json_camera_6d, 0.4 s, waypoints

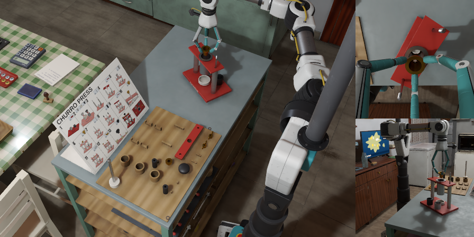R 130 -320 1806, 0 62 79, 87 -39 31, 38, tips 0 -25 199, 23 13 199, -21 12 199. Base. Camera 1461, 0 -62 -78
{"arm": {"position": [0.130, -0.320, 1.806], "rotation": [-0.497, -0.682, 0.536, 0.868, -0.391, 0.306], "gripper": 0.038, "thumb": [0.000, -0.025, 0.199], "index": [0.023, 0.013, 0.199], "middle": [-0.021, 0.012, 0.199]}, "base": [0.000, 0.000, 0.000]}

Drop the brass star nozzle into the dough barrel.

{"arm": {"position": [0.132, -0.319, 1.813], "rotation": [-0.494, -0.682, 0.540, 0.870, -0.388, 0.306], "gripper": 0.023, "thumb": [0.001, -0.014, 0.196], "index": [0.007, 0.002, 0.194], "middle": [-0.009, 0.006, 0.196]}, "base": [0.000, 0.000, 0.000]}
